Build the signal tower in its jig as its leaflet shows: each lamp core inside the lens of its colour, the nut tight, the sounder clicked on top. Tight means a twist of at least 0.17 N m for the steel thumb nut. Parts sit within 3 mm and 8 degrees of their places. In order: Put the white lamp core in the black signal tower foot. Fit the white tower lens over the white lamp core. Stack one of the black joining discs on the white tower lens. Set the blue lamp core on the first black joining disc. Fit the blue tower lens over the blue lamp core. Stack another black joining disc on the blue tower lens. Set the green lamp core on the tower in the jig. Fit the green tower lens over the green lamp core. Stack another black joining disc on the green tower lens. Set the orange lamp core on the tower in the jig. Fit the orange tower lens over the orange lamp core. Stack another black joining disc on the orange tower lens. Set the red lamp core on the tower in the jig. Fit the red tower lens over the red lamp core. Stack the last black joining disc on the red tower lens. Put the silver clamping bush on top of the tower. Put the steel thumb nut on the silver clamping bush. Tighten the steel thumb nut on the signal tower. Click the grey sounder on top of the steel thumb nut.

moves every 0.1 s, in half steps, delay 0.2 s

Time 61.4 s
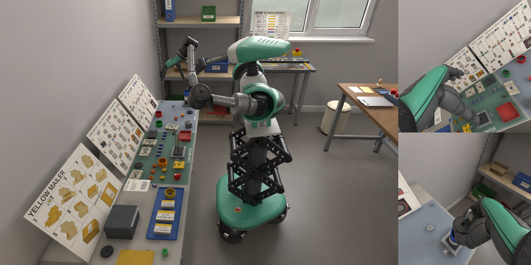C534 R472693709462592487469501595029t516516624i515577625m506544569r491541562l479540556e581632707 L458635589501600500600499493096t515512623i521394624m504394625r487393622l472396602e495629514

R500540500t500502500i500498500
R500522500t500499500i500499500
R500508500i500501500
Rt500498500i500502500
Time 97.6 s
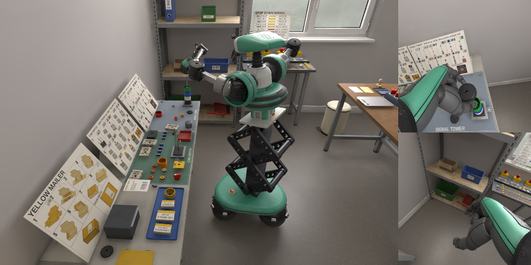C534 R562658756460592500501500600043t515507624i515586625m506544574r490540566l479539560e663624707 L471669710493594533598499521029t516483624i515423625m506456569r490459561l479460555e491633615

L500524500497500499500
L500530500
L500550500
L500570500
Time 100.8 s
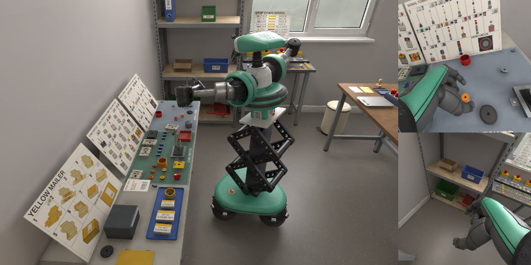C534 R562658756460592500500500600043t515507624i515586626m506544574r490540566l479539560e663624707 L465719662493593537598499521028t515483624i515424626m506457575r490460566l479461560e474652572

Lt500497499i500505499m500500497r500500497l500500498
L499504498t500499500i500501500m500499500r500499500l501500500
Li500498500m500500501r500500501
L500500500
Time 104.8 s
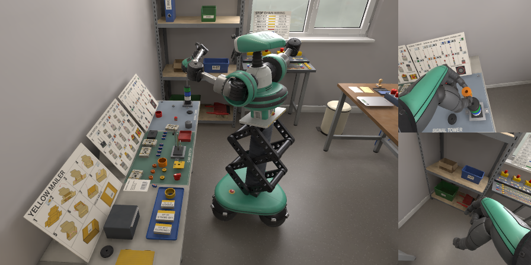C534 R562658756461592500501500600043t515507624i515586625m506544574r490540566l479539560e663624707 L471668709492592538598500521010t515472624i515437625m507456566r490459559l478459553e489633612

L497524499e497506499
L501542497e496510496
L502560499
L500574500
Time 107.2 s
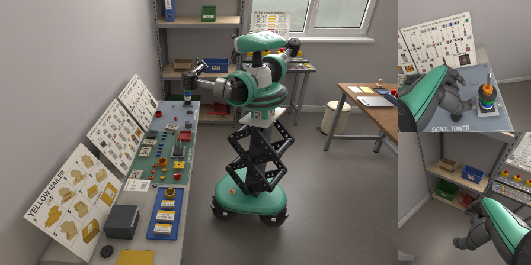C534 R562658756460592500500500600043t515507624i515586626m506544574r490540566l479539560e663624707 L471692693494592538598499520024t515480624i515426626m507456574r490460566l479461559e480642599

L452526365499510498500e485510351
L452526365497512499500t500502500i500498500e500510345
L454526364498512501500e517510343
L454528364500512500500t501502500i500498500e534508351
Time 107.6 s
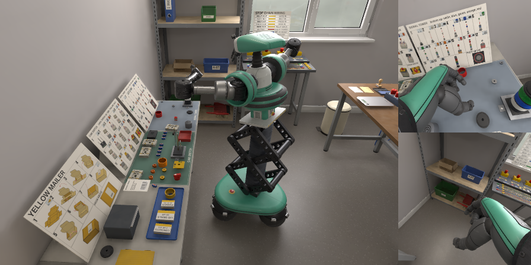C534 R562658756460592500500500600043t515507624i515586625m506544574r490540566l479539560e663624707 L462697666497592539599498513027t515482624i515424626m507456574r490460566l479461560e474644571

L453526367500510500500
L453526367500510500500t500503500i500498500
L455526366500510500500
L458524364500512500500i500498500
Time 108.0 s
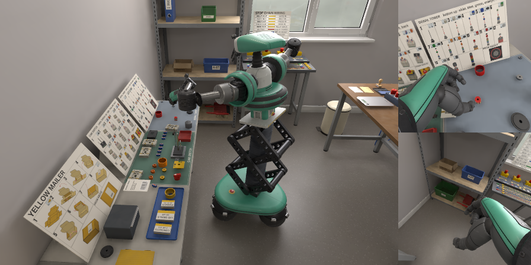C534 R562658756460592500500500600043t515507624i515586626m506544574r490540566l479539560e663624707 L454701643500592539600498505029t515483624i515422626m507456574r490460566l479461560e480645540

L465524363498512501500t500501500
L473524361498510501500t500502500i500498500
L481524360500510500500
L487524359500510500500t500502500i500498500e607494433
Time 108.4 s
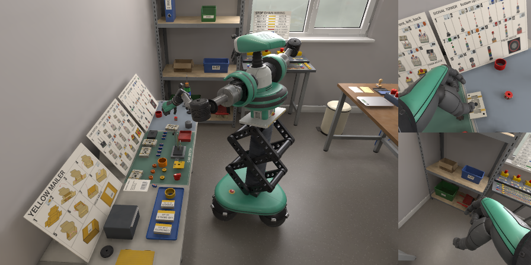C534 R562658756460592500500500600043t515507624i515586626m506544574r490540566l479539560e663624707 L445707612503592538600499496033t515485624i515420626m507456574r490460566l479461560e497647516

L491522359500512500500e602494449
L496524359500512500500t500502500i500498500e593488462
L498524358500512500500e582478472
L497522360500510500500t500502500i500498500e569480481
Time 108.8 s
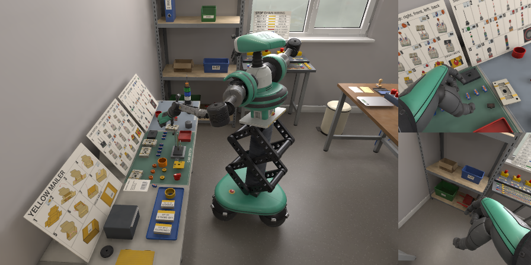C534 R562658756460592500500500600043t515507624i515586626m506544574r490540566l479539560e663624707 L443711587505592539600499490035t515487625i515419626m507456574r490460566l479461560e517646502

L497522360500510500500t500502500e560498485
L498524358500512500500t500502500i500498500e553524489
L498522358500512500500e547544492
L499522361498512501500t500502500i500498500e537556497
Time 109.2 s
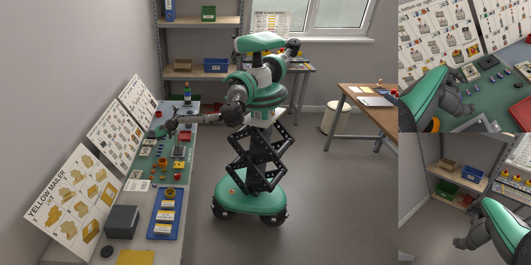C534 R562658756460592500501500600043t515507624i515586625m506544574r490540566l479539560e663624707 L442716558507592538599499484038t515489625i515417626m507456574r490460566l479461560e532643497

L499522366498512501500
L500526388500512500500
L499534422500508500500t500501500
L499532458
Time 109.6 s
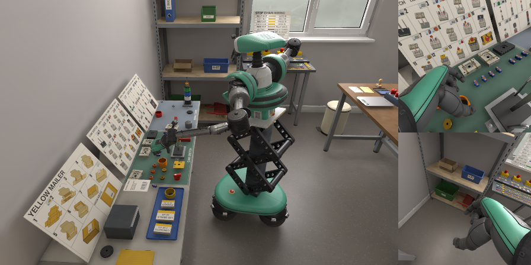C534 R562658756460592500500500600043t515507624i515586625m506544574r490540566l479539560e663624707 L442721527510592537597500476041t515492625i515415626m507456574r490460566l479461560e540653496

L500518482
hold
hold
L502514513
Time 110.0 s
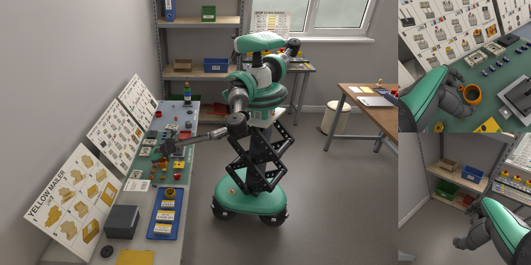C534 R562658756460592500501500600043t515507624i515586625m506544574r490540566l479539560e663624707 L442726519511592537596499473042t515492625i515415626m507456574r490460566l479461560e539658497

L504530521t500498500i500502500
L503540519t500493500i500507500
L502536508t500489500i500511500
L501522502t500499500i500502500
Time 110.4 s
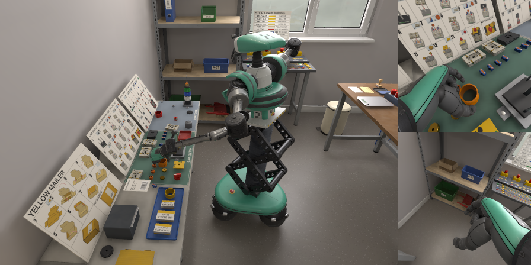C534 R562658756460592500501500600043t515507624i515586625m506544574r490540566l479539560e663624707 L442730521511592537596499473041t515491625i515415626m507456574r490460566l479461560e539658497

Lt500496499i500504499m500500499r500500499l500500499
Lt500495499i500505499m500500497r500500497l500500497
hold
Lt501495500i501505500m500500497r500500497
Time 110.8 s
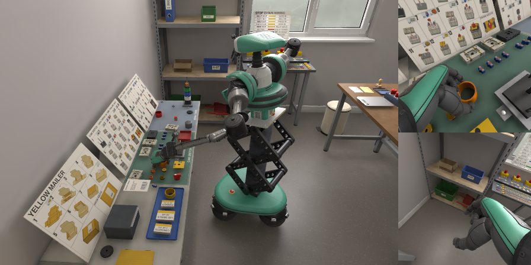C534 R562658756460592500501500600043t515507624i515586626m506544574r490540566l479539560e663624707 L442734522511592537596499473031t515485624i515423625m507456573r490460566l479461559e538660498

L500492500t501495500i501506500m500500497r500500497l501499498
L500478500m500500497l501499498
L501456506t500494499m500500497r500499498l500499498
L504430521r500499498l500499498
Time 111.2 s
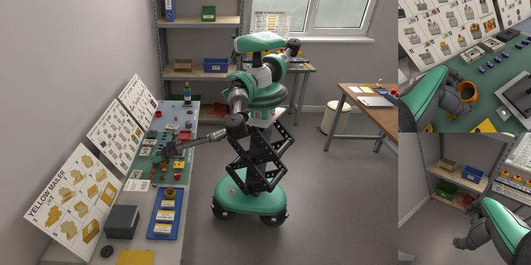C534 R562658756461592500501500600043t515507624i515586626m506544574r490540566l479539560e663624707 L442733522511592537596499473029t515484624i515424625m507456569r490460562l479460556e538660497

L508418552
L513422588
L517430614
L518434625
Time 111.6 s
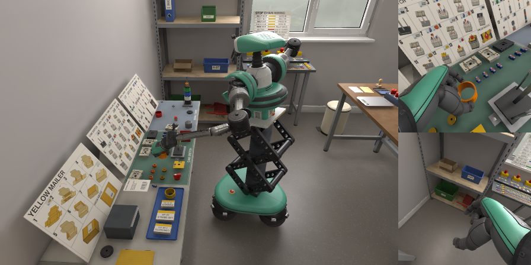C534 R562658756461592500501500600043t515507624i515586626m506544574r490540566l479539560e663624707 L443719529511592537596500473029t515483624i515424626m507456567r490459560l479459554e541654496

L519436627e491458500
L519440627e477464503
L520444629e467470505
L519448631e454476507
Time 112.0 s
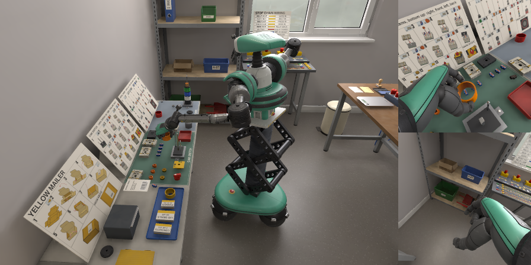C534 R562658756461592500501500600043t515507624i515586626m506544574r490540566l479539560e663624707 L446708550511592537596500473029t515483624i515424626m507456567r490459560l479459554e541643496

L520454633e443490511
L519458636e429500515
L521464635e414508525
L519464636e403516533
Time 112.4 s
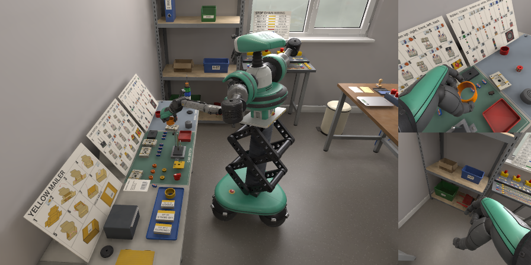C534 R562658756461592500501500600043t515507624i515586626m506544574r490540566l479539560e663624707 L451696580511592537596500473029t515483624i515424626m507456567r490459560l479459554e532639497

L519462636
L520464638
L522464637
L522464637
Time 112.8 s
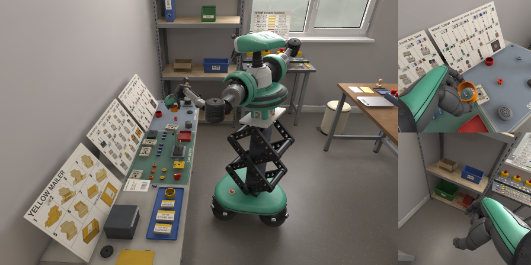C534 R562658756461592500501500600043t515507624i515586625m506544574r490540566l479539560e663624707 L455689608512592537596499472029t515483624i515424626m507456567r490459560l479459554e513641504

L520464638
L520466638e403514623
L522466637
L522464637
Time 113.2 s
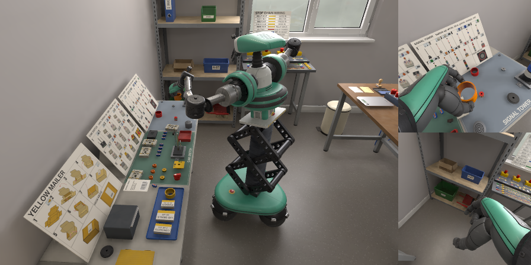C534 R562658756461592500501500600043t515507624i515586626m506544574r490540566l479539560e663624707 L459682636512592537596499472029t515483624i515424626m507456567r490459560l479459554e490646522

L522464637
L522464637e465488643
L522464637e480482642
L521464635e494478640
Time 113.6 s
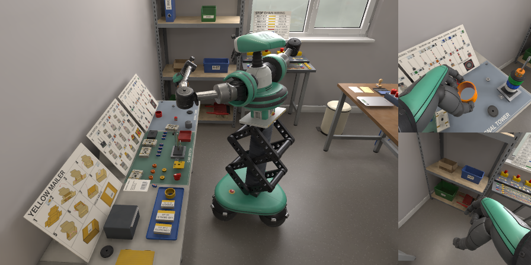C534 R562658756461592500501500600043t515507624i515586625m506544574r490540566l479539560e663624707 L463676660512592537596498472029t515483624i515424626m507456567r490459560l479459554e476647550

L524468636e509480641
L522472637e522480637
L520480624e531484623
L516490604e533488597
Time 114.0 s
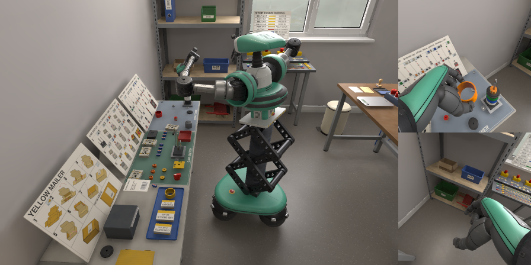C534 R562658756461592500501500600043t515507624i515586625m506544574r490540566l479539560e663624707 L467669687512592536596498472029t515483624i515424626m507456567r490459559l479459554e474643579

L510498569
L503500532
hold
hold
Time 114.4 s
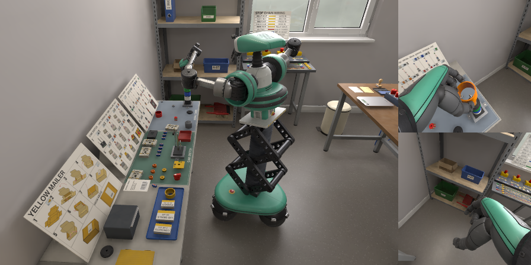C534 R562658756461592500501500600043t515507624i515586625m506544574r490540566l479539560e663624707 L471667709512592536596499472029t515483624i515424626m507456567r490459560l479459554e481640600

hold
hold
hold
L500530500501500502500
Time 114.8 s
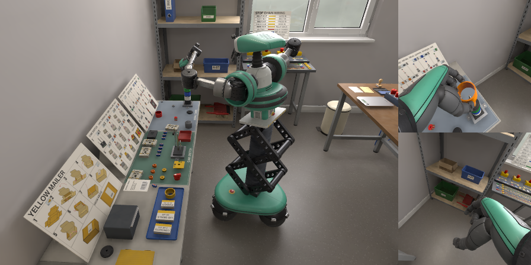C534 R562658756461592500501500600043t515507624i515586625m506544574r490540566l479539560e663624707 L471667709511592537596499472029t515483624i515424626m507456567r490459559l479459554e481640601

L500564500
L500596500
L498604501e496542493
L501592502t501495500i500506499m500500499r500499499
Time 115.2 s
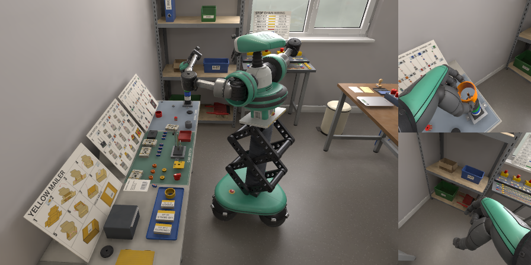C534 R562658756460592500501500600043t515507624i515586625m506544574r490540566l479539560e663624707 L471675710511592537596500472029t515483624i515424626m507456567r490459559l479459554e481643600

L502566499t501496500i500505499
L502538499t500499500i500502500m499500500r499500500
L499518498t499500500i501499500m500500501r500501501
Lt500501499i501498500
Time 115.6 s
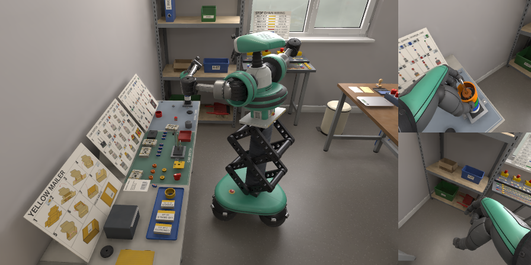C534 R562658756461592500501500600043t515507624i515586625m506544574r490540566l479539560e663624707 L471691710511592537596500472029t515484624i515424625m507456566r490458559l479459554e480651599

L500500500t500502500i500498500
Lt500502500i500497500
Lt500505500i500494500m500500501r500500501l500500501
Lt500506500i500492500m500500504r500500502
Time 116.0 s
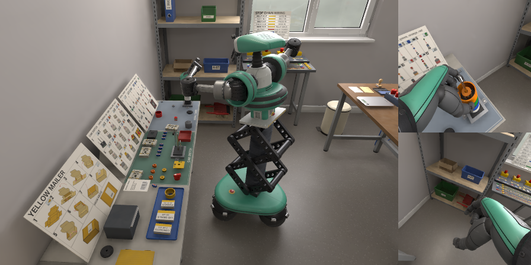C534 R562658756460592500501500600043t515507624i515586626m506544574r490540566l479539560e663624707 L471693710511592537596500472032t515485624i516422625m507456567r490459560l479459554e480652599

Lm500500505r500500504l500500503
Lm500500505l500500503
Lr500500503l500500502
L496494484r500500502l500500502
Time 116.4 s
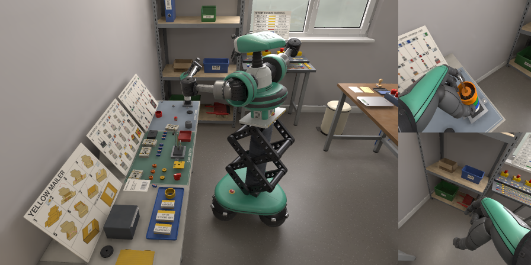C534 R562658756461592500501500600043t515507624i515586625m506544574r490540566l479539560e663624707 L471693710511592537596500472042t515491624i515414625m507456571r490460563l478459556e480652599

L488488459m499500501r500500502
L471480429
L453472412500496500500m500500501l501502502e474486417
L433468404500492500500e477482411
